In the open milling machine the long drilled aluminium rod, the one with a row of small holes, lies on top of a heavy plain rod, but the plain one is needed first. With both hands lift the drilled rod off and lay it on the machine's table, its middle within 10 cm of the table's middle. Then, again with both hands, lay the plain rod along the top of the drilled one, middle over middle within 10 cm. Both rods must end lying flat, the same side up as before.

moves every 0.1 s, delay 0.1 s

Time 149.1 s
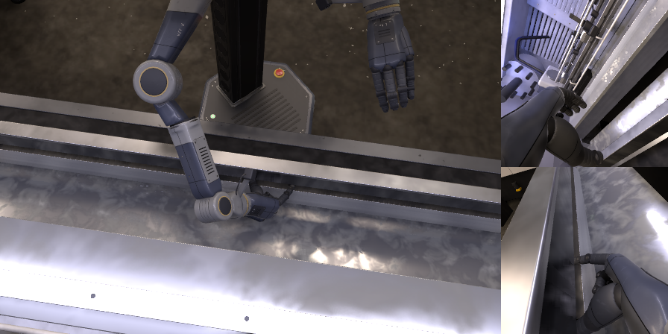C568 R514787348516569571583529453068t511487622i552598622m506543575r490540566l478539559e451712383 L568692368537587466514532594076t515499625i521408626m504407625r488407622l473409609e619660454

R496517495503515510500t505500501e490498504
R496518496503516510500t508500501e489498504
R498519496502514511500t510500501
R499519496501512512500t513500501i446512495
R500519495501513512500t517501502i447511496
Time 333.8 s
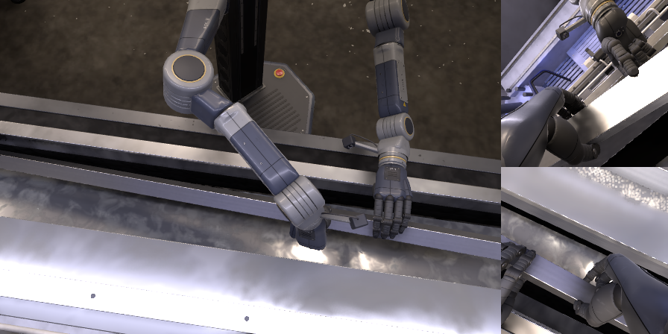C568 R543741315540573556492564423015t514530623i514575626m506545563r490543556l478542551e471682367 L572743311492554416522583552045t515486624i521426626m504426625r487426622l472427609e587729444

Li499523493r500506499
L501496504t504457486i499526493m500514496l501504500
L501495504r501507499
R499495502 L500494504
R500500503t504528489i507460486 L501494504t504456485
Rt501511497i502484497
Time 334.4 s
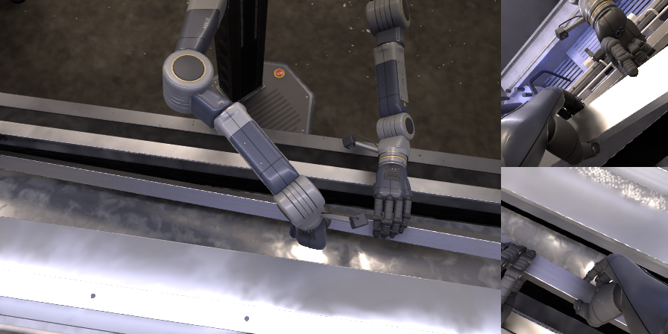C568 R543741315540573556492563423015t514530623i514575626m506545563r490543556l478542551e471682367 L572742311492555417523582552044t515486625i521427626m504427625r488427622l472428609e587729444

Rt500499500i501501500
R499498503t500499500i500503500 L500493503i500523493m501511497r500506499l500503500
Rt500498500i500504500
Rt500496500i500503500
Rt501488500i501507499m500499504r500500503l500499501 L499491503499500500500i499521493m500508497l500502500
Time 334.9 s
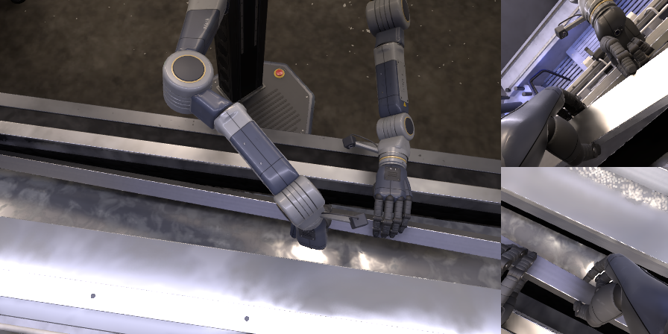C568 R544741315540573556492564423020t514527624i514579626m506545563r490543556l478542551e471682367 L572743311492555417523582552044t516488625i522430626m505429625r488429622l473430609e587729444

Ri501505500m500500506r500498506l501498505
Ri501500500m500500506r500499504l500498504
R500499503i500495500m500500506r500498506l501498506
Rt500498501i500495500m500499505
Rm500499504r500498503l501499504
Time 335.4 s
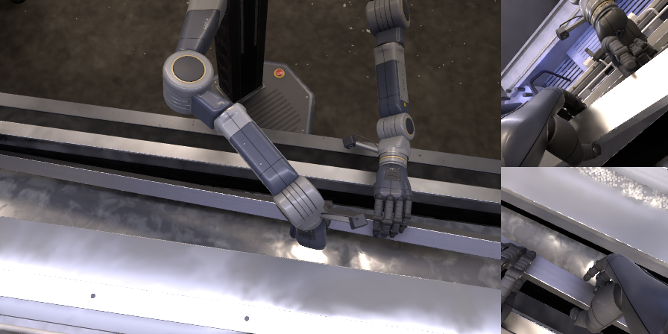C568 R544742315540572556492564423031t515516624i515580625m506544571r490541562l478539556e471683367 L572742311493554416523582552044t516489625i522430626m505429625r488429622l473431609e587729444

Rr500500502 L500494504
Rr500500502
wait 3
R500498504 Lt502453484i498520493l500503500
R500497505
hold
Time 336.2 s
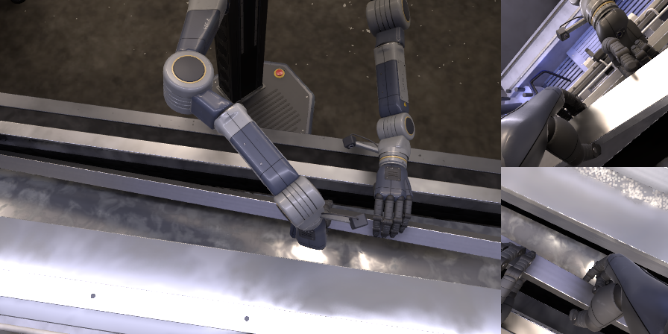C568 R544742316540572556492564424031t515515625i515579625m506543574r490540566l479539559e471683367 L572742311492554416523583552044t516489625i521430625m505429625r488430622l472431609e587729444

hold
hold
R499493500
R498486497
R497480497496500500500e503489501
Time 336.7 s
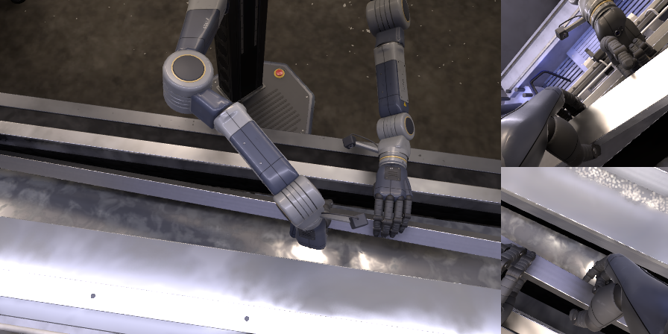C568 R543739315540572556492564423031t515515625i515579625m506543574r490540566l479539559e472682367 L572742311492554416523583552044t516489624i521430625m505430625r488430622l472431610e587729444

R496478499493500501500
R497485501495500501500
R499494502e502507499 L500494504
R500498503t500499500i500501500e502514498
R492491505496500501500e489509501
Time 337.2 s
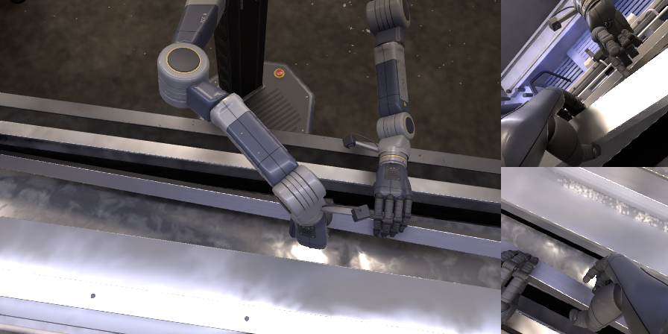C568 R542733313539576551491559420031t515515625i515579625m506543574r490540566l479539559e470680368 L572742311492554416523583552044t516489624i521430625m505430625r488430622l472431610e587729444

R483478509492500501500i500502500 Lt501452485i500519494m500507498l501501499
R471478514492498504500t500494500i500506500
R462486517494496509500e473496509
R458491517496496512500e478503507
R457493516497496513500e480505507
